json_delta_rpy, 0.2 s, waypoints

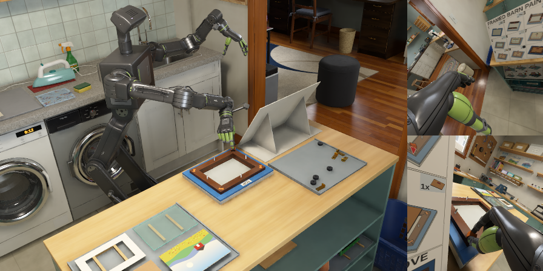R 565 -189 60, 22 -36 -91, -2 -93 37, 0, tips 16 37 124, 16 56 125, 7 44 65, -10 42 58, -21 41 53. L 508 340 330, 0 0 -100, -100 0 0, 96, tips 15 12 123, 21 -106 124, 4 -106 125, -13 -107 122, -28 -104 102. Base. Camera 805 -1773 1061, -20 84 -50, 98 20 -6

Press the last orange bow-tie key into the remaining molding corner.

{"right": {"position": {"x": 0.6, "y": -1.1, "z": 1.0}, "thumb": {"thumb_x": 0.6, "thumb_y": 4.4, "thumb_z": -1.2}, "index": {"index_x": 0.2, "index_y": -4.0, "index_z": -0.9}, "middle": {"middle_x": 0.0, "middle_y": 0.0, "middle_z": 0.1}, "ring": {"ring_x": -0.2, "ring_y": 0.6, "ring_z": -0.9}, "little": {"little_x": 0.4, "little_y": 0.0, "little_z": 0.2}}, "base": {"forward": -0.1, "left": 0.0, "turn_left": 0.0}}
